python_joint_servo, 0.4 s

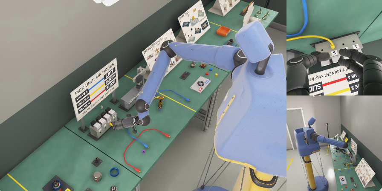R joints 69 32 -109 106 -46 -78 91, 806 -141 94, 78 -20 -59, 45 84 31, 24, tips 0 -24 159, 15 22 160, -15 22 160. Torso joints 910. Camera 312 1094 1699, 17 -68 -71, -97 -24 0
arm.servo_j([1.211, 0.564, -1.895, 1.842, -0.801, -1.362, 1.584])
arm.gripper.move(0.024)
arm.move_thumb(0.000, -0.024, 0.159)
arm.move_index(0.015, 0.022, 0.160)
arm.move_middle(-0.015, 0.022, 0.160)
torso.move(0.910)

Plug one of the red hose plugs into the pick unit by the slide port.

arm.servo_j([1.460, 0.572, -2.257, 1.958, -0.371, -1.201, 1.330])
arm.move_index(0.015, 0.023, 0.160)
